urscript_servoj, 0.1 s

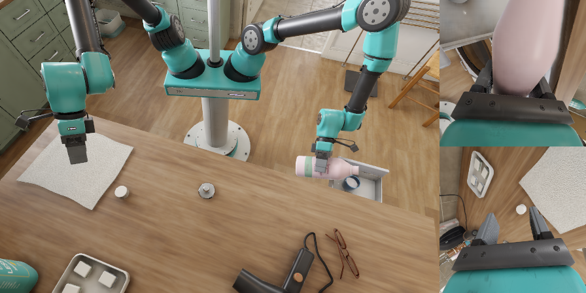R joints -5 23 104 -51 27 -83, 703 -295 367, 57 -2 -82, -69 -55 -47, 58. L joints 42 36 116 129 34 66, 547 471 79, 81 -5 -59, 50 -46 73, 62. Camera 982 107 913, -52 -4 -86, -8 100 0
servoj([-0.0933, 0.4048, 1.8156, -0.8876, 0.4674, -1.4427]) # right
rq_move(97) # right
servoj([0.7399, 0.6300, 2.0313, 2.2585, 0.5926, 1.1459]) # left
rq_move(87) # left

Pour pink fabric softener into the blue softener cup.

servoj([0.7569, 0.6461, 2.0858, 2.3919, 0.7186, 0.8701]) # left
rq_move(113) # left
